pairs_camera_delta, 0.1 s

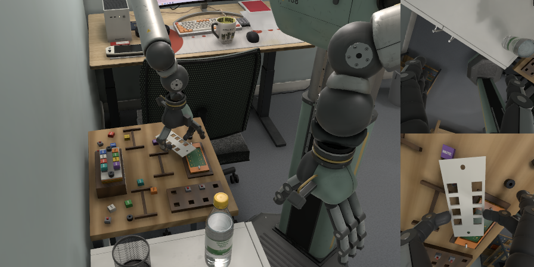R -69 32 1237, 0 78 62, 73 -43 53, 47, tips 0 -34 130, 23 84 142, 0 31 131, -23 83 143. L 196 152 689, -1 80 60, -65 -46 60, 126, tips 0 76 145, 23 -74 147, 0 -74 147, -23 -74 147. Camera 1629, 1 -80 -60

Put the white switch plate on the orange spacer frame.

R: position x=+21 y=+19 z=-29 rotation rx=-1.4 ry=+14.7 rz=+13.5 grip=-15 thumb thumb_x=+0 thumb_y=+4 thumb_z=-1 index index_x=+0 index_y=-2 index_z=+1 middle middle_x=+0 middle_y=-6 middle_z=-1 ring ring_x=+0 ring_y=+0 ring_z=+0 | L: position x=+0 y=+0 z=+0 rotation rx=+0.1 ry=-0.1 rz=+0.0
